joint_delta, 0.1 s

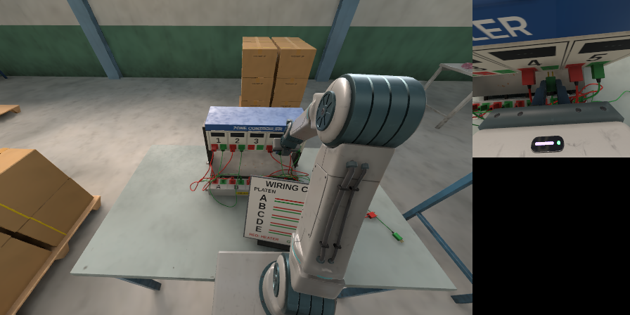R joints 9 18 1 118 13 15 -19, 588 -60 234, 49 -1 -87, -2 -100 0, 19. Torso joints 603. Base. Camera 5 151 767, 71 1 -70, 1 -100 0

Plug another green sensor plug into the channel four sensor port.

R502505501492501499499481 B500500500
